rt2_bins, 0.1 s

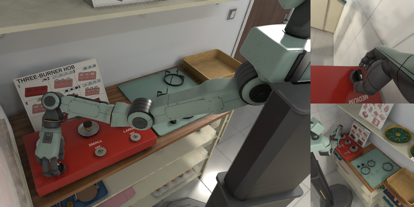R 182 672 112, -3 2 -100, -96 26 3, 51, tips 19 21 148, 31 91 150, 8 91 149, -13 50 77. Base. Camera -385 467 909, 72 -23 -65, -22 -97 9

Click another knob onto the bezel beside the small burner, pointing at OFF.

0 128 128 133 128 128 128 142 128 128 128 128 128 128 128 128 128 128 128 128 128 128 128
